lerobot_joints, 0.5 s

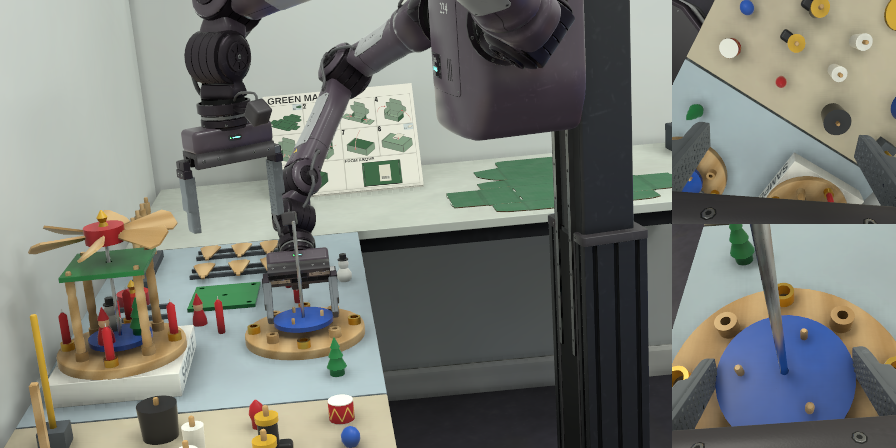R joints 52 55 -101 97 -16 16 -143, 396 -78 43, 9 79 -61, 99 -10 1, 102. L joints 128 44 -129 98 -75 25 69, 505 270 321, 0 0 -100, 93 36 0, 110. Torso joints 784. Base. Camera 557 1578 649, -13 -96 -26, -98 16 -9
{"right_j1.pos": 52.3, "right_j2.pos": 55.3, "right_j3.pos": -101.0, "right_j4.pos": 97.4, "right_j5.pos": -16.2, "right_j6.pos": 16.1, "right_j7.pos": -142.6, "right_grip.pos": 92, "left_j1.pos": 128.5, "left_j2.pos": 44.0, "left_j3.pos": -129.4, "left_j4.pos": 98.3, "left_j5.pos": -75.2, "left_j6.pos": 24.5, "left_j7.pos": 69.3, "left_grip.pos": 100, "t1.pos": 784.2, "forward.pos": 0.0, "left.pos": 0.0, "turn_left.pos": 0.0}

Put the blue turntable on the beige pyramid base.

{"right_j1.pos": 52.0, "right_j2.pos": 54.8, "right_j3.pos": -101.0, "right_j4.pos": 96.8, "right_j5.pos": -15.9, "right_j6.pos": 16.2, "right_j7.pos": -142.7, "right_grip.pos": 100, "left_j1.pos": 128.5, "left_j2.pos": 44.0, "left_j3.pos": -129.4, "left_j4.pos": 98.3, "left_j5.pos": -75.2, "left_j6.pos": 24.5, "left_j7.pos": 69.3, "left_grip.pos": 100, "t1.pos": 784.2, "forward.pos": 0.0, "left.pos": 0.0, "turn_left.pos": 0.0}
